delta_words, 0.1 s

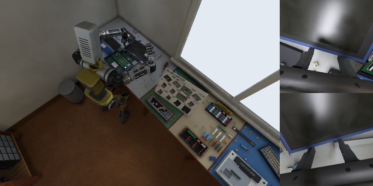R 79 1212 973, 8 99 8, 63 -11 76, 60. L -182 1209 1191, 5 99 10, -64 11 -76, 60. Base. Camera 1268, -2 91 41, 100 2 0

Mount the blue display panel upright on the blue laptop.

R left 17 down 5 away 11 tipaway 2 ccw 2 tipleft 2 L right 16 down 7 near 15 tipnear 2 cw 1 tipright 2 close 1 B500500500
